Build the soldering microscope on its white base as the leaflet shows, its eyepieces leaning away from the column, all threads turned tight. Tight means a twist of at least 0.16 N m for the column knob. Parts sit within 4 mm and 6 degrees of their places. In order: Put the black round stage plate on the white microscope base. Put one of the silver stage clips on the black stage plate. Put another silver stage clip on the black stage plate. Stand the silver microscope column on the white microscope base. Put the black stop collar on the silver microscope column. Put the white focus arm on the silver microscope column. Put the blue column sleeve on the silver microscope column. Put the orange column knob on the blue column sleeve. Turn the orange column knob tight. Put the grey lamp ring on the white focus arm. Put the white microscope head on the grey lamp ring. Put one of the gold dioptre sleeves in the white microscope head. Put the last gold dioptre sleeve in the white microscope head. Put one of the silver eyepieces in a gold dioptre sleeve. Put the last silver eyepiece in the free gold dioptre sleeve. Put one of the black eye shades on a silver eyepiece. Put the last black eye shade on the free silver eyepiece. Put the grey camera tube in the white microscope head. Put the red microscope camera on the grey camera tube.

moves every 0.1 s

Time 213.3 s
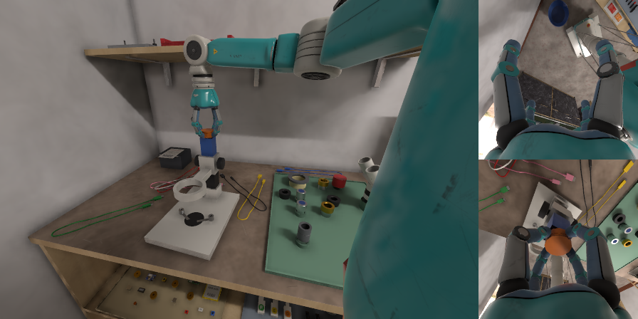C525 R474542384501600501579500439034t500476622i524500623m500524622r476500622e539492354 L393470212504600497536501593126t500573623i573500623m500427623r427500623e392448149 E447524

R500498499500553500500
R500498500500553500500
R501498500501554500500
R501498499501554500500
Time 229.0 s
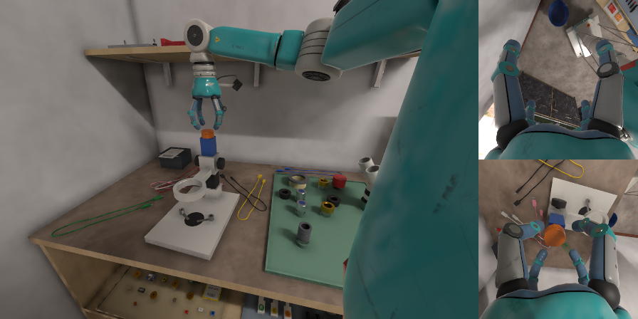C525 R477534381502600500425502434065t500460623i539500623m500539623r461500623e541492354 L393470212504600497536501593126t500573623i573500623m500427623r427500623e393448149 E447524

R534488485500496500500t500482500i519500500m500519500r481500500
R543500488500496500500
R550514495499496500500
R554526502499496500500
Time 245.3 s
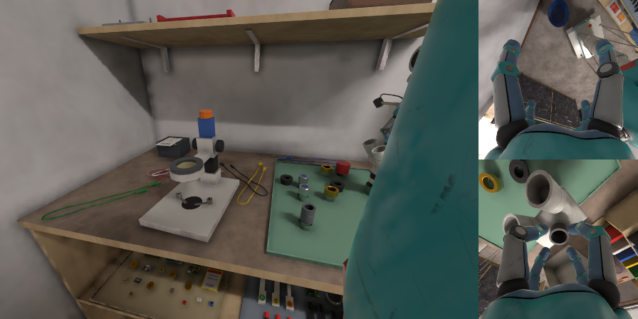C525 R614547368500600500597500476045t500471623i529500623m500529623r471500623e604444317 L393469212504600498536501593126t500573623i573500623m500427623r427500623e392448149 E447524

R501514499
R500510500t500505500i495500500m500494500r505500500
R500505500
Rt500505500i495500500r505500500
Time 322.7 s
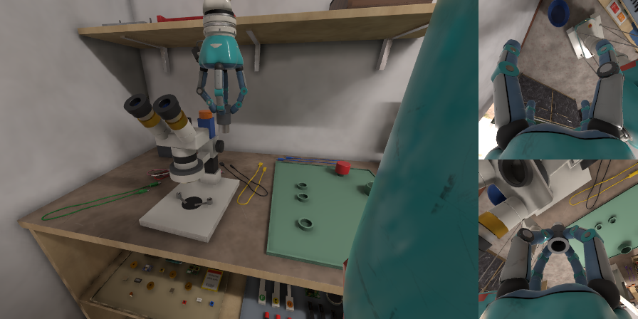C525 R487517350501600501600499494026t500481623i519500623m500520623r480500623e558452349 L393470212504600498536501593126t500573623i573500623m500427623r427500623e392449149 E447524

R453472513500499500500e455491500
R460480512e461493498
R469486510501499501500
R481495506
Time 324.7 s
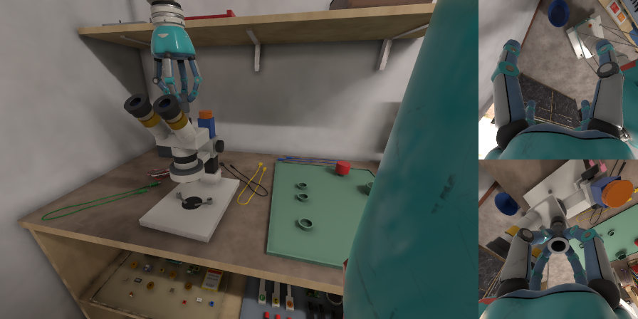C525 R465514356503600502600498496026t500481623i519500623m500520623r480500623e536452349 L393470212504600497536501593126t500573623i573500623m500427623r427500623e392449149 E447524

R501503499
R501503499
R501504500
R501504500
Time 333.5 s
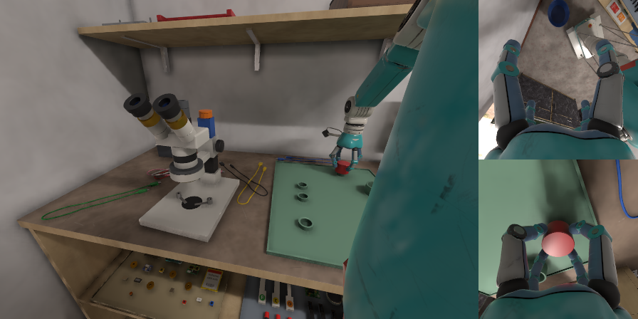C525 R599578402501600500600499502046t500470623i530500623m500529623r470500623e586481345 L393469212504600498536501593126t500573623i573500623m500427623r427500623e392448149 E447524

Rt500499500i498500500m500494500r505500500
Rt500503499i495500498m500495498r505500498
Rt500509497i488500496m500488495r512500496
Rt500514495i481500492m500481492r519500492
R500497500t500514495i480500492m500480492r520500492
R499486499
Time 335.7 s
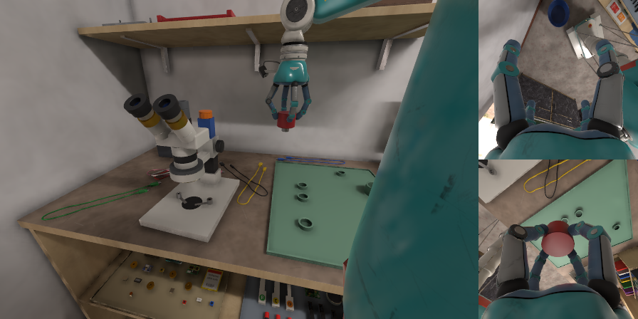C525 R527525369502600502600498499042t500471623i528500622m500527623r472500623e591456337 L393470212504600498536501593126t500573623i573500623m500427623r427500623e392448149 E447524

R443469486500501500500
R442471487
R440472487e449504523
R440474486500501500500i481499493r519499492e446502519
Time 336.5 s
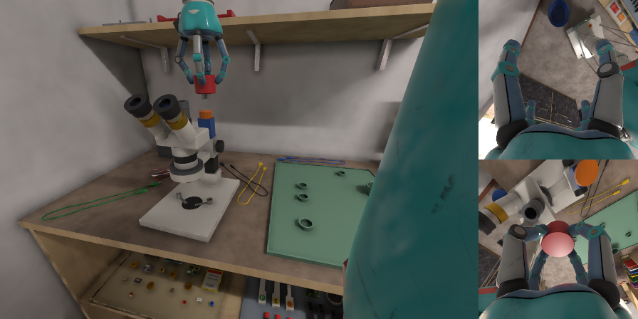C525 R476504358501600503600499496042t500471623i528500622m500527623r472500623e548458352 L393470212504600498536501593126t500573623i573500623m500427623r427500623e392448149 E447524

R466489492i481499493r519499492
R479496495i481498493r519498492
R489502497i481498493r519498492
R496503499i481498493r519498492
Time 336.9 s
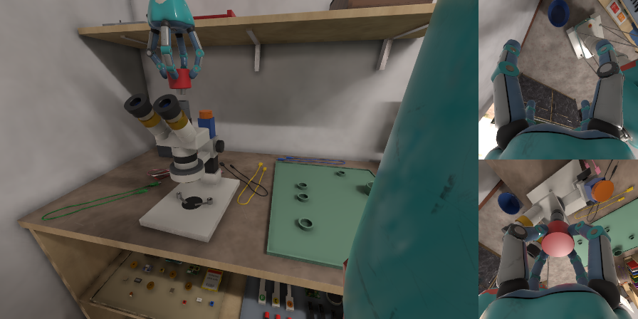C525 R465502356501600503600499496042t500471623i528500623m500527623r472500623e537459352 L393470212504600498536501593126t500573623i573500623m500427623r427500623e392448149 E447524

Ri481498493r519498492
Ri481498493r519498492
Ri481498493r519498492
Ri481498493r519498492
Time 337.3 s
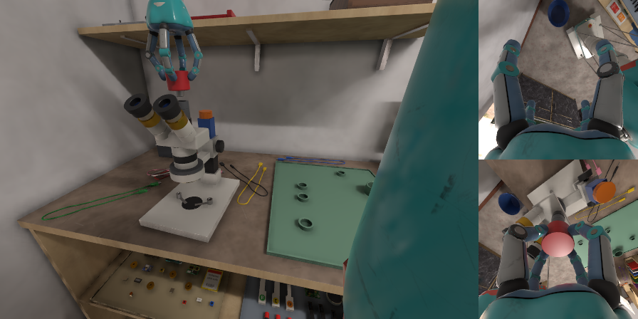C525 R465503356501600503600499496042t500471623i528500623m500527623r472500623e536459352 L393470212504600498536501593126t500573623i573500623m500427623r427500623e392448149 E447524

R501500499499500499500i481498493r519498492
R501502498499500498500i481498493r519498492
R501503498i481498493r519498492
R501503498499500499500i481498493m501481492r519498492
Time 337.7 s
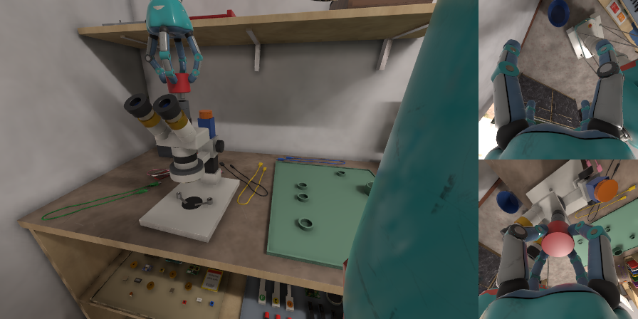C525 R465504355503600502600497496042t500471623i528500623m500527623r472500623e536459352 L393470212504600497536501593126t500573623i573500623m500427623r427500623e392448149 E447524

R501503499i481498493m501481492r519498492
R501504499i481498493m501481492r519498492
R501504500i481498493m501481492r519498492
R501503500i481498492m501481492r519498492
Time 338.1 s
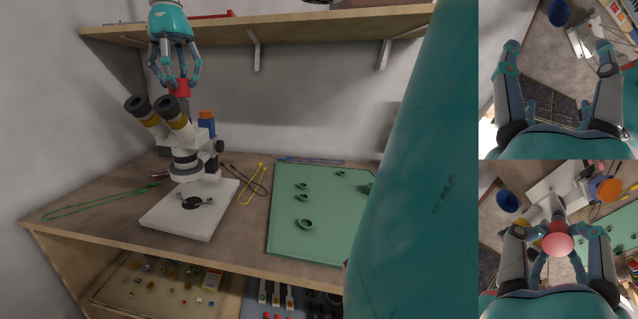C525 R465507355504600501600496496042t500471623i528500623m500527623r472500623e535460352 L393470212504600497536501593126t500573623i573500623m500427623r427500623e392448149 E447524

R501502499i481498492m501481492r519498492
R501503499i481498493m501481492r519498492
R501503499i481498493m501481492r519498492
R501503500i481498493m501481492r519498492
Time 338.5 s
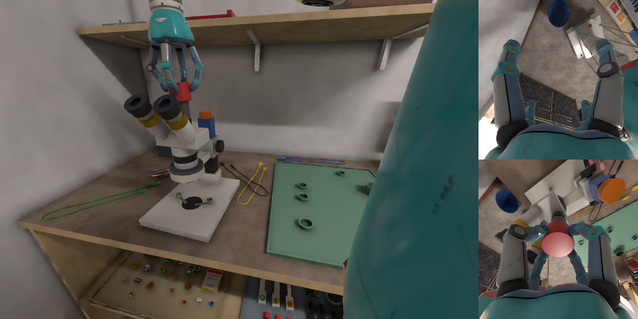C525 R465509355504600501600496496042t500471623i528500623m500527623r472500623e536461352 L393470212504600497536501593126t500573623i573500623m500427623r427500623e392448149 E447524

Ri481498493m501481492r519498492
Ri481497493m501481492r519497492
Ri481497493m501481492r519497492
Ri481497493m501481492r519497492
Rt500510497i486498495m501486495r515498495
Rt500503499i495499499m500495499r505499499
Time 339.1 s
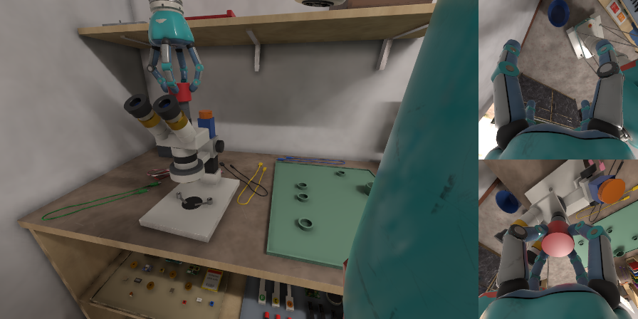C525 R465509355503600501600497496042t500471623i528500623m500527623r472500623e536461352 L393470212504600498536501593126t500573623i573500623m500427623r427500623e392448149 E447524

Rt500499500i501500500m500501500r499500500
Rt500498500i502500500m500502500r498500500
Rt500497500i503500500m500503500r497500500
R501500499t500496500i503500500m500503500r497500500
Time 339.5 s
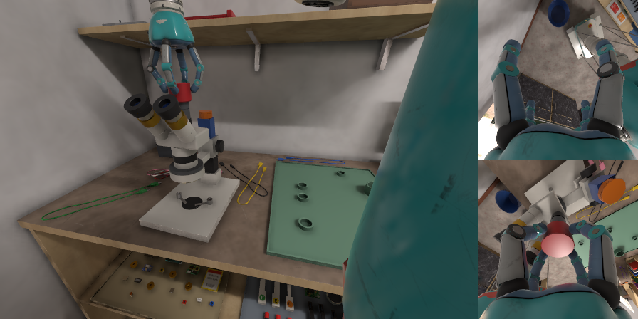C525 R465509355504600501600496496048t500469623i530500623m500529623r470500623e536461352 L393470212504600498536501593126t500573623i573500623m500427623r427500623e392448149 E447524

Rt500497500i503500500
Rt500499500i503500500m500504500r497500500
R501496500
R500487499t500499500
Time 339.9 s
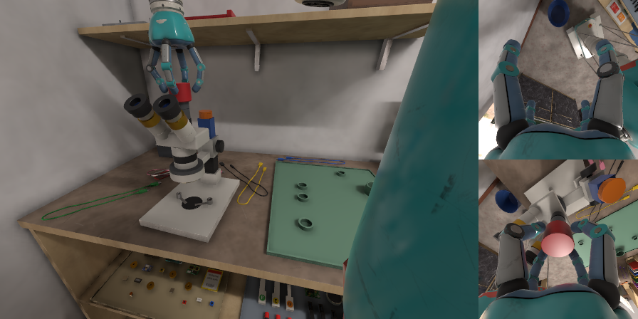C525 R466509355504600501600496496054t500466623i534500623m500533623r467500623e536461352 L393470212504600498536501593126t500573623i573500623m500427623r427500623e392448149 E447524

R500476499r499500500
R500465498
R501458499
R501457499
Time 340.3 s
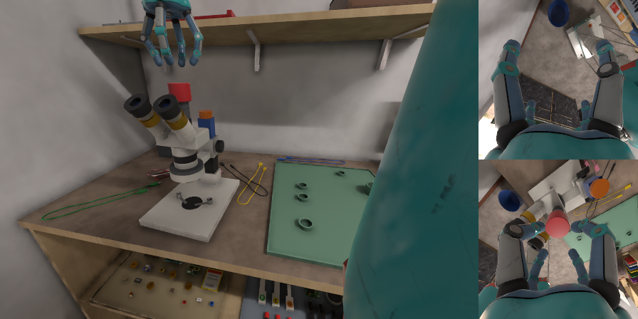C525 R465493355503600501600497496056t500465623i534500623m500534623r466500623e534456351 L393470212504600498536501593126t500573623i573500623m500427623r427500623e392448149 E447524

R500461499
R500470499e497482493
R501480499e499482493
R501489500e501490496
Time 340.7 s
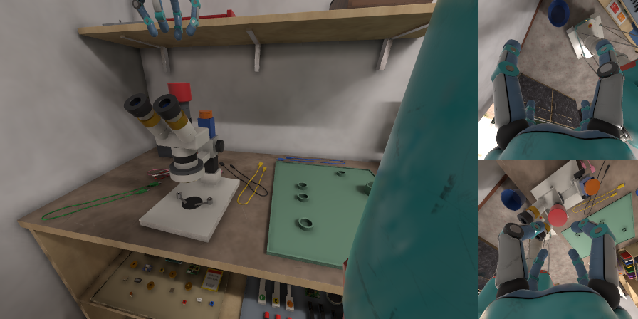C525 R465482355503600501600497496056t500465623i534500623m500534623r466500623e533449348 L393470212504600497536501593126t500573623i573500623m500427623r427500623e392448149 E447524

R501496500
hold
hold
hold
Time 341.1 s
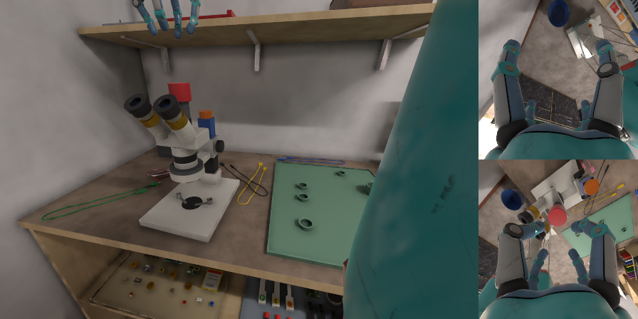C525 R465482355504600501600497496056t500465623i534500623m500534623r466500623e533448348 L393470212504600497536501593126t500573623i573500623m500427623r427500623e392448149 E447524

hold
hold
hold
hold
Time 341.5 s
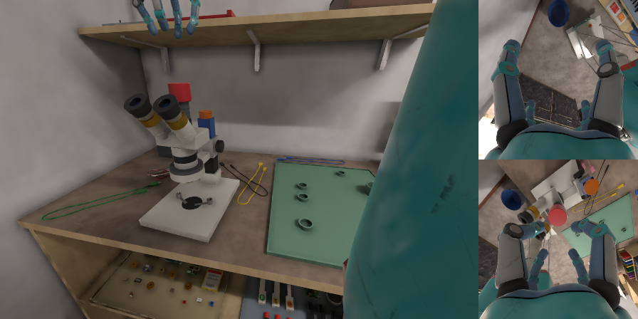C525 R465482355504600501600496496056t500465623i534500623m500534623r466500623e533448348 L393470212504600497536501593126t500573623i573500623m500427623r427500623e392448149 E447524

hold
hold
hold
hold
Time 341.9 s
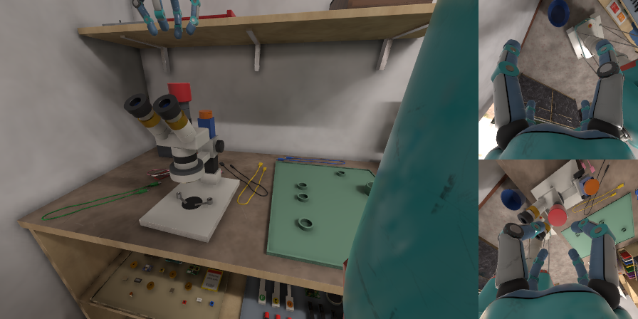C525 R465482355504600501600496496056t500465623i534500623m500534623r466500623e533448348 L393470212504600498536501593126t500573623i573500623m500427623r427500623e392448149 E447524

done
